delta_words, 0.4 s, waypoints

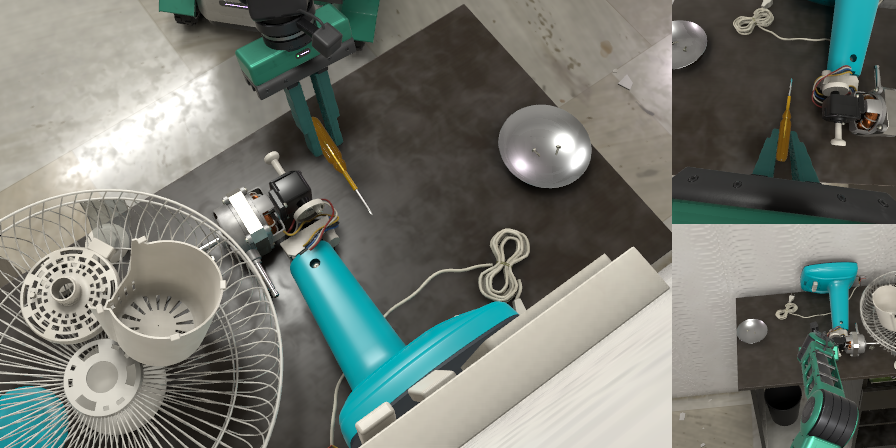R -20 885 445, 21 91 -35, -86 0 -51, 20. Camera 901, 0 94 35, 100 0 0

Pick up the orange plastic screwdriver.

R left 24 up 16 away 30 tipaway 0 close 20
